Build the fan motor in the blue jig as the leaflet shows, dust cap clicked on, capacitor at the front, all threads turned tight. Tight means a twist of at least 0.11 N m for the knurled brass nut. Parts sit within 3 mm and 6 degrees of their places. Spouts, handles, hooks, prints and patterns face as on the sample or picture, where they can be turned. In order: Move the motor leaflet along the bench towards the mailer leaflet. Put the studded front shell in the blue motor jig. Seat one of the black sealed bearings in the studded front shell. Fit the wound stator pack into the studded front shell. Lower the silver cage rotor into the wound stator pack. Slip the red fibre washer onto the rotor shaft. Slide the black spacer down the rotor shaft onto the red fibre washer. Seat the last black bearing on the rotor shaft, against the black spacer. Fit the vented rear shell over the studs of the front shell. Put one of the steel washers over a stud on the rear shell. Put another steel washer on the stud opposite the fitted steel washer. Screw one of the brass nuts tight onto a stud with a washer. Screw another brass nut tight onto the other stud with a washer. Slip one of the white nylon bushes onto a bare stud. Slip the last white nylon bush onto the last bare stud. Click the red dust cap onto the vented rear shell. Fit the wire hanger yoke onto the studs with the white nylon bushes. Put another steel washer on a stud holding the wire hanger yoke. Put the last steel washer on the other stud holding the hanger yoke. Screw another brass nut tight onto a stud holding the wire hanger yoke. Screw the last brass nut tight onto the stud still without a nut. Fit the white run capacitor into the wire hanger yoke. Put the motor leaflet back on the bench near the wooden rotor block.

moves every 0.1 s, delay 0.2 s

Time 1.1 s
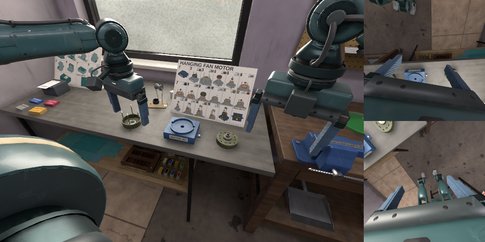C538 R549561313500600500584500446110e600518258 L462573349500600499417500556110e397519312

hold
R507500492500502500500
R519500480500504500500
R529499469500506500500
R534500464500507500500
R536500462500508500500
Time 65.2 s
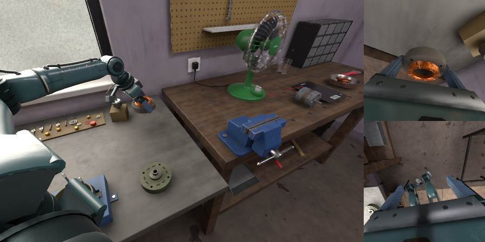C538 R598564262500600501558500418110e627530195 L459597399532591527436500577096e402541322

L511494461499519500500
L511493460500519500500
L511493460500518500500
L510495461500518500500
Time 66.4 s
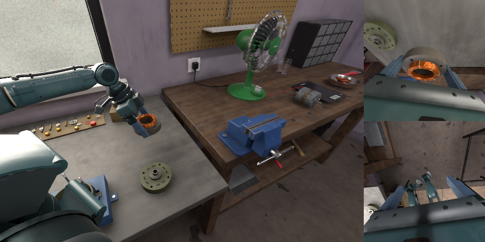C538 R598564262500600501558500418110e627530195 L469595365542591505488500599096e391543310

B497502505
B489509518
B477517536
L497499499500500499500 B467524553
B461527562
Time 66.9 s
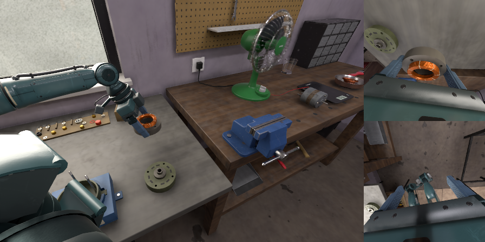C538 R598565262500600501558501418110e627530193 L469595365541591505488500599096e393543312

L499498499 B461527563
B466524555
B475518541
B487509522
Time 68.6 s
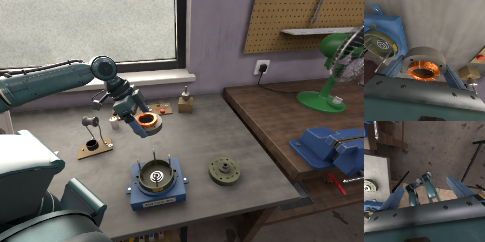C538 R598564262500600501558500418110e627530195 L471587356542591499501500600096e390543309

L511485462499518499500
L511489463499518500500
L511493462500519500500
L511496463500518500500
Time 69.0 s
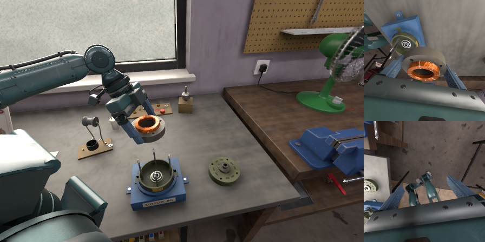C538 R598564262500600501558500418110e627530195 L476580341541591489527500596096e390542308

L509502466500515500500
L507507473499512500500
L504506485499507499500
hold
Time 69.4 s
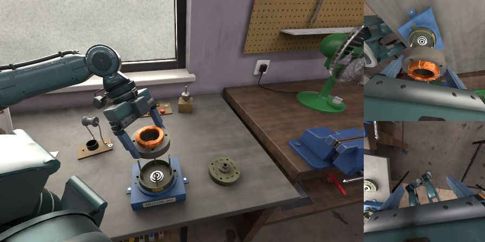C538 R598564262500600501558500418110e627530195 L480579325536591479550500586096e391542310

L500499500500500500500
L500499500
hold
hold
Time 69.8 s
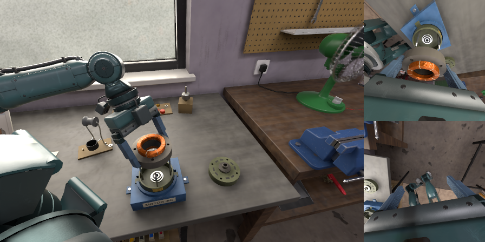C538 R598564262500600501558500418110e627530195 L481580321535590476556500583096e392542311

hold
hold
L501500501
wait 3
L500504499
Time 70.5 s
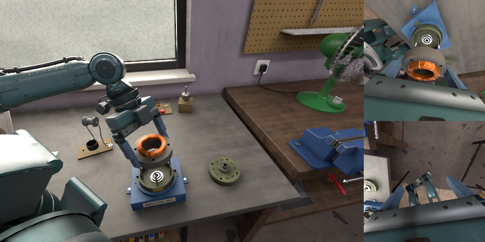C538 R598564262500600501558500418110e627530195 L481581322535591476556500583096e392542311

L500509498
L500510499
L499507500
L499506500
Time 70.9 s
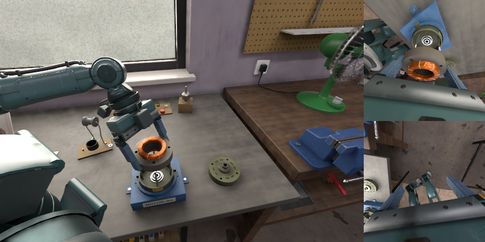C538 R598564262500600501558500418110e627530195 L482583321535591476556500583096e392542311

L500506500
L500506500
L500506500
L500507500
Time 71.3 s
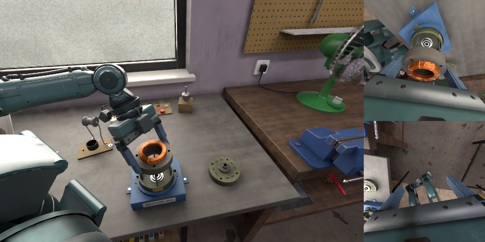C538 R598564262500600501558500418110e627530195 L481587321535591476556500583096e391542310

L500507500
hold
hold
hold
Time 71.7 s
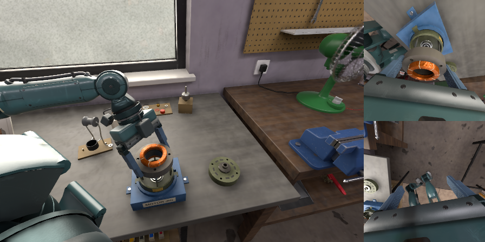C538 R598564262500600501558500418110e627530195 L482590321535591476556500583096e391542310

L500507500
L500516500
L499520499
L499519500
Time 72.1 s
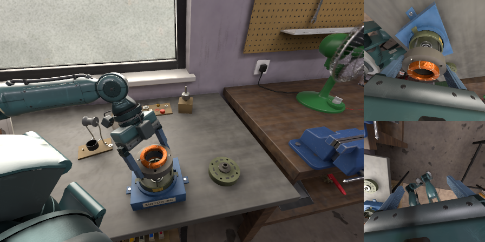C538 R598564262500600501558500418110e627530195 L482592321535591476555500583096e391542310

L500517500
L500514500
L500508500
hold
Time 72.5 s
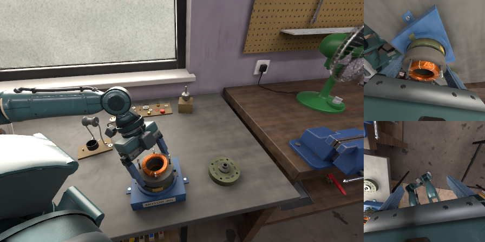C538 R598564262500600501558500418110e627530195 L482600321535591476555500583096e391543310

hold
hold
L500495500
L500487500
L500475500
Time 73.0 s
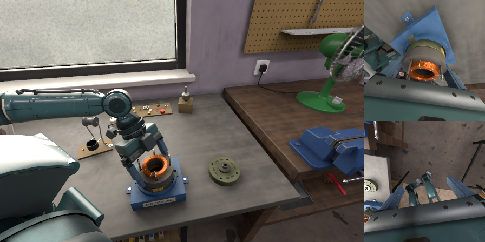C538 R598564262500600501558500418110e627530195 L481601321535591476555500583096e391543311

L500468499
L500466500
L500467500
L500471500
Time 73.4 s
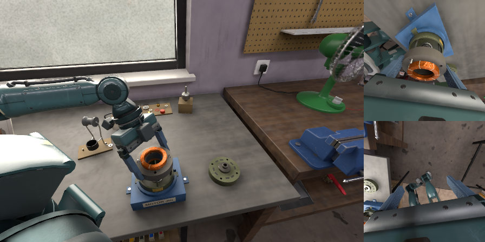C538 R598564262500600501558500418110e627530195 L481591321535591476555500583096e391542310

L500479500
L500488500
hold
hold
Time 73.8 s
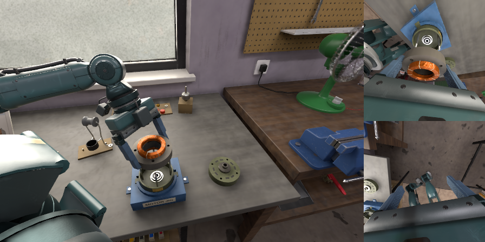C538 R598564262500600501558500418110e627530195 L481581321535591476556500583096e392542311

hold
L501505500
L501511500
L500511499499500499500
L500508500
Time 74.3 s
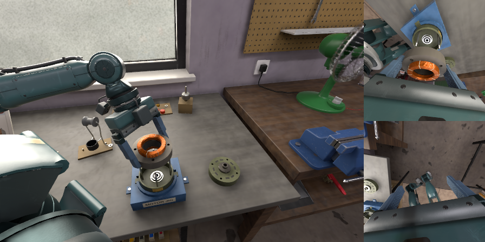C538 R598564262500600501558500418110e627530195 L481581321535591476555500583096e392542311

L500506500
L500506500
L500506500
L499507500
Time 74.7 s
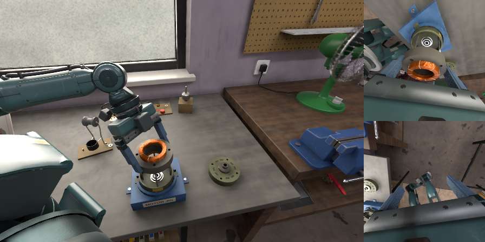C538 R598564262500600501558500418110e627530195 L482586321536590476555500583096e391542310

L499507500
L500506500
L500503500
L500501500
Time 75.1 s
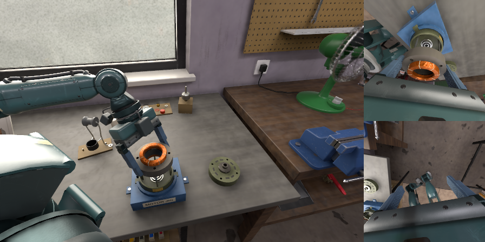C538 R598564262500600501558500418110e627530195 L481589321536590476555501583096e391542310

hold
hold
L500507500
L500515500
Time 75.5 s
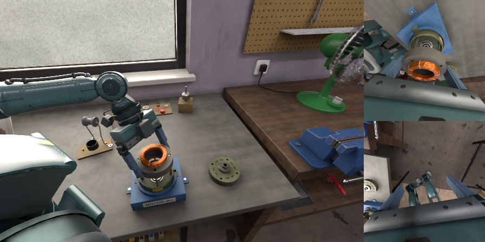C538 R598564262500600501558500418110e627530195 L482590321536590476555500583096e391542310

L500520500
L500519500
L500517500
L500514500
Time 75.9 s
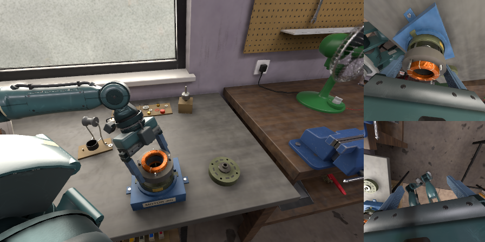C538 R598564262500600501558500418110e627530195 L482597321536590475555501583096e391542310

L499508500
hold
hold
hold
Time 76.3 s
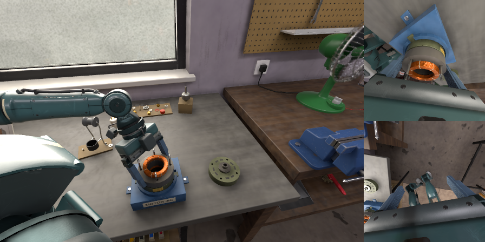C538 R598564262500600501558500418110e627530195 L482601322536590476555500583096e391543311

L499496500
L499488500
L500476500
L500468499
L501465499
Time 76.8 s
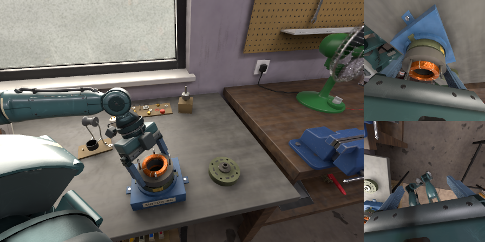C538 R598564262500600501558500418110e627530195 L482599321536590476555501583096e391542310

L500466500500500500500
L500472500
L500479500
L500488500
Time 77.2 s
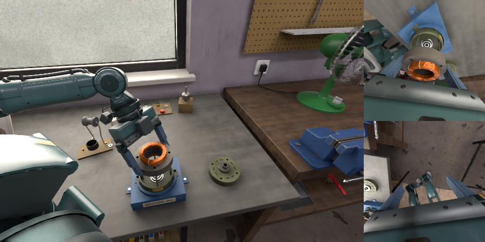C538 R598564262500600501558500418110e627530195 L481586321536590476555500583096e391542310

hold
hold
hold
L501505500
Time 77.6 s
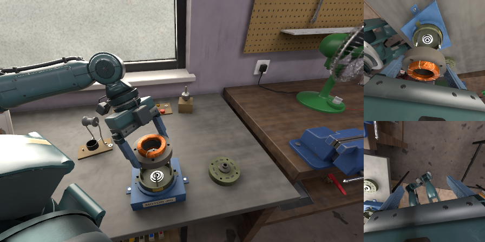C538 R598564262500600501558500418110e627530195 L481581321535590476556500583096e392541311

L501510500
L500511500
L500508500
L499506500
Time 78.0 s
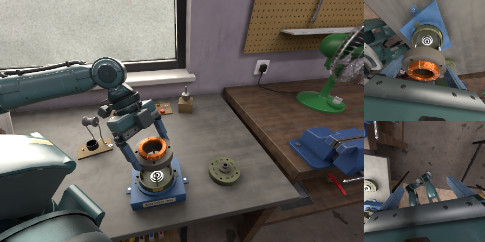C538 R598564262500600501558500418110e627530195 L482584321536590476555501583096e392541311

L500505500
L500506500
L500507500
L499507500
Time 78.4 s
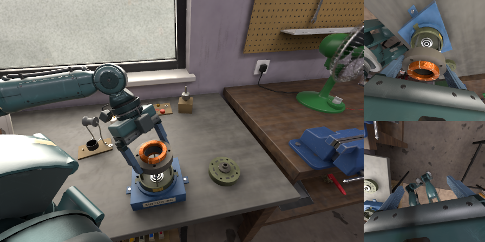C538 R598564262500600501558500418110e627530195 L482587321536590476555500583096e391542310

L500506500
L500503500
hold
hold
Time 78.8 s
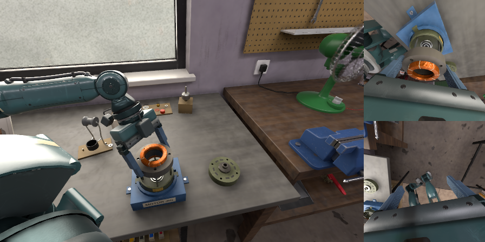C538 R598564262500600501558500418110e627530195 L482590321536590476555500583096e391542310

L500508500
L500516500
L500520500
L499519500
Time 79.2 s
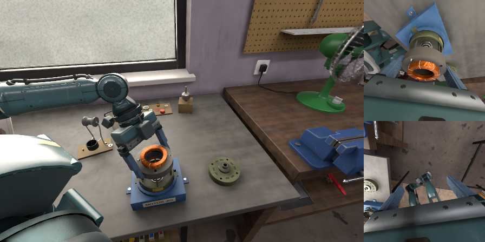C538 R598564262500600501558500418110e627530195 L482593321535590476555501583096e391542310

L500517500
L500514500
L500507500
hold
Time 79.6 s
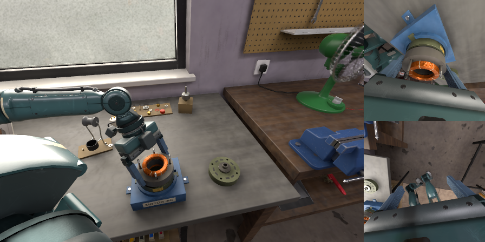C538 R598564262500600501558500418110e627530195 L482601321536590476555501583096e391542310

hold
L500503500501500500514
hold
hold
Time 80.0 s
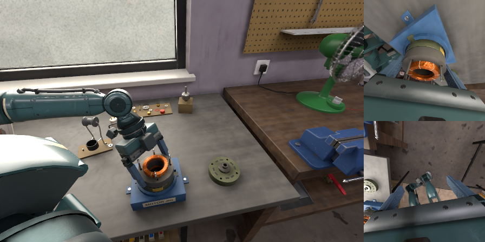C538 R598564262500600501558500418110e627530195 L482601322536590475555501583097e392543311

hold
L500490499
L500473500
L500457502500501500500
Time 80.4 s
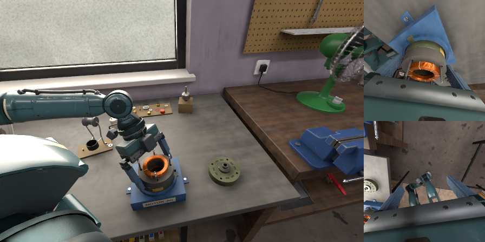C538 R598564262500600501558500418110e627530195 L482602321535590476555501583110e392543311

L501449506501502501500
L504455518502505504460
L508472534504510507460
Re500500499 L511486547506514508460e535495538
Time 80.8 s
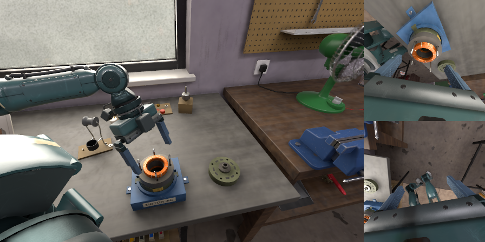C538 R598564262500600501558500418110e627530195 L482584323534591477557500582110e392542311

L512496552508515509460
L511499553510515509460
L512501553510515509460
L512501554510515508460
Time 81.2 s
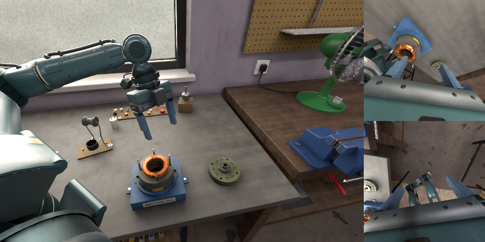C538 R598564262500600501558500418110e627530195 L486578342519596480572501570078e405540325

L512502554511515507460
L511502553511515507465
L511501554512515506500e534492514
L511501554512515505500
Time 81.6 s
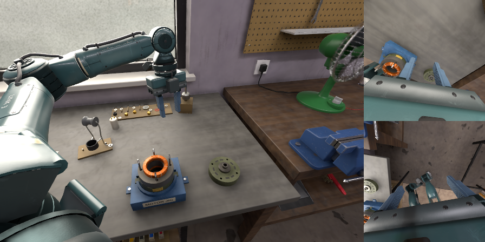C538 R598564262500600501558500418110e627530195 L491579365505599491585500553042e420539336

L511501554513515505500
L511501554513516505500
L511502554513516504500
L511502554513515503500
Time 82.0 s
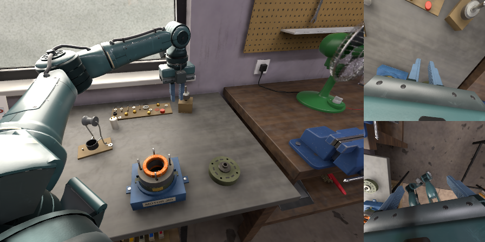C538 R598564262500600501558500418110e627530195 L496578387497600507594501533020e434536341

L511501554514515502500
L511501555514516501500e528497503
L512501555514516501500
L511504551513514500500
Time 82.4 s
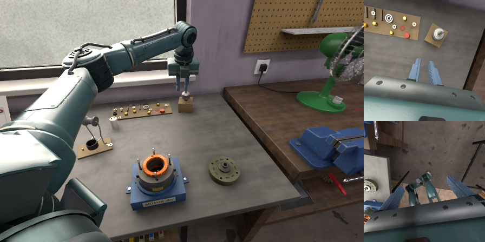C538 R598564262500600501558500418110e627530195 L500578409497597525599500512020e447535343

L509510542511512500500
L505511530508508500500
L502507515505504500500
hold
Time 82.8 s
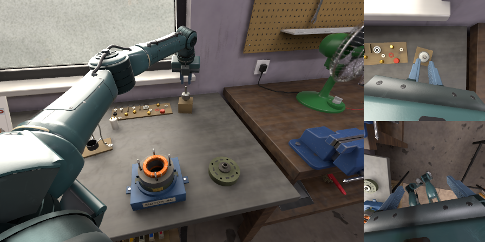C538 R598564262500600501558500418110e627530195 L505581427503592540600500493020e460536344

hold
hold
hold
L500513501
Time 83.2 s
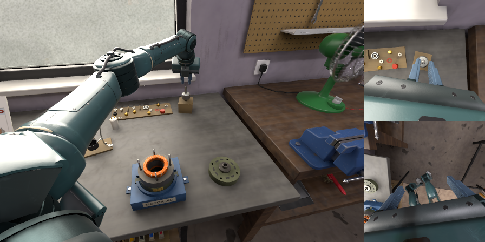C538 R598564262500600501558500418110e627530195 L505582430504591542600500491020e462538344

L500525501
L499530501
L500525500500500499500
L500515500
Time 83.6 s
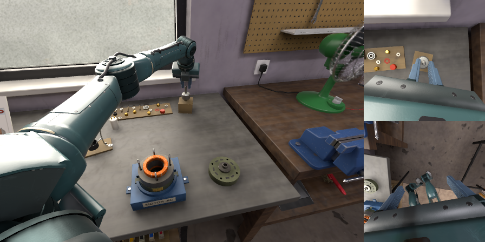C538 R598564262500600501558500418110e627530195 L505589430503591542600500491020e462540344

L500507500
hold
hold
L500500500500500500480
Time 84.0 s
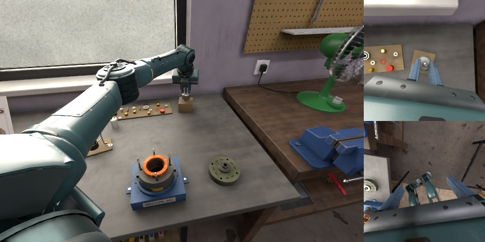C538 R598564262500600501558500418110e627530195 L505594430504591542600500491020e462544344

hold
hold
L500500500
hold
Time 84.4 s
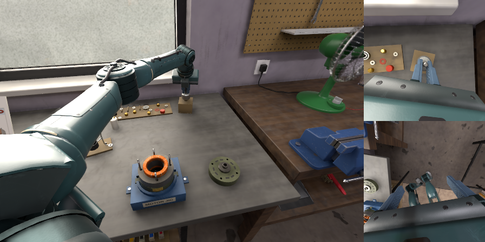C538 R598564262500600501558500418110e627530195 L505594430504591542600499491009e462544344

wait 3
L500492500
L500482500
L501469500500500500500
L500463497
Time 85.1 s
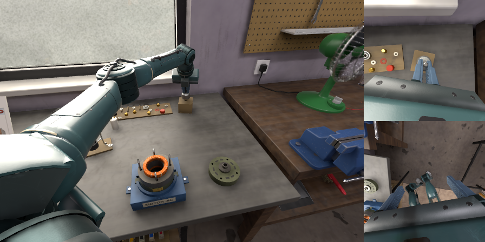C538 R598564262500600501558500418110e627530195 L505592430504591542600500491009e462543343

L500467487500498500500
L499476475500496500500e468486499
L498488461500494500500
L497497451500493500500
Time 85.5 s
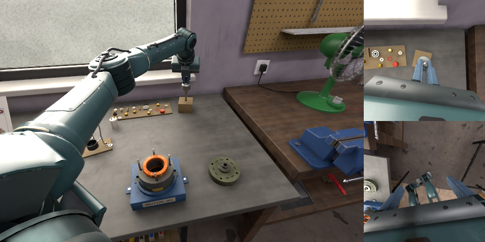C538 R598564262500600501558500418110e627530195 L505580426503591542600500493009e460538344

L497502445500492500500
L497503442499491500500
L497502441499491500500
L498502441499491500500e480496495
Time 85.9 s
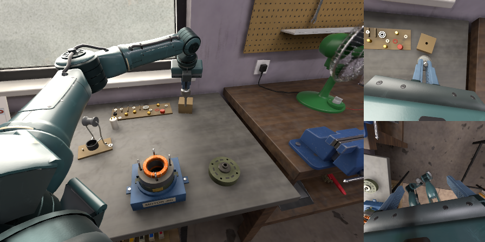C538 R598564262500600501558500418110e627530195 L504578406499590543600500503009e443536343

L498502441500491500500
L497503442500491500500
L497508448499492500500
L498512458499493500500
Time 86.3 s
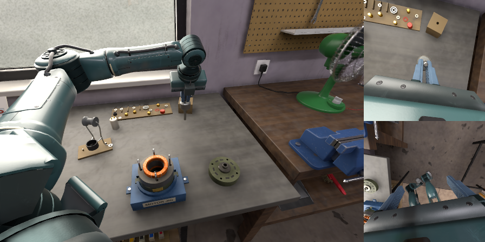C538 R598564262500600501558500418110e627530195 L503579382493591542599500516009e434535341

L499510474
L500504489
hold
hold
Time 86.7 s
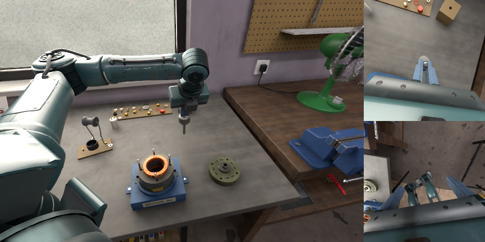C538 R598564262500600501558500418110e627530195 L502583367490591541597500523009e432537340

hold
B497503500
B489511499
B480520499
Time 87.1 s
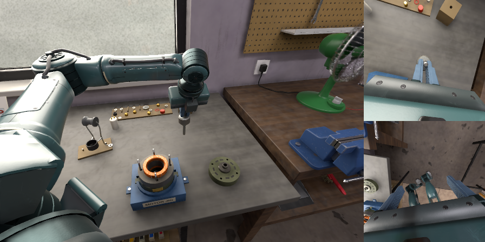C538 R598564262500600501558500418110e627530195 L502583367490591540597500523009e432537340

B475526499
B473527499
B477523499
B484516499
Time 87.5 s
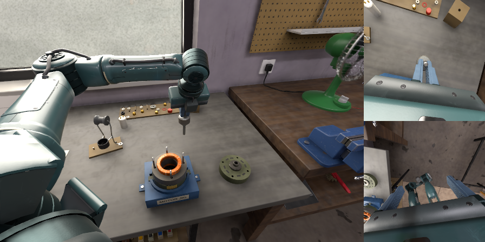C538 R598564262500600501558500418110e629530195 L502583367490591541597500523009e435537341

hold
hold
hold
hold
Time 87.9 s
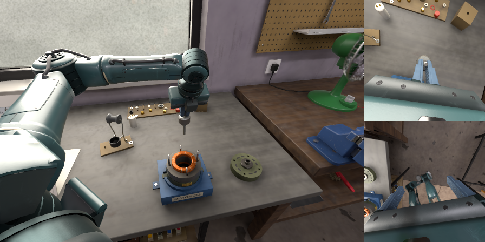C538 R598564262501600501557500418110e628530195 L502583367490591541597500523009e433537340

hold
hold
hold
L508491485500498500500
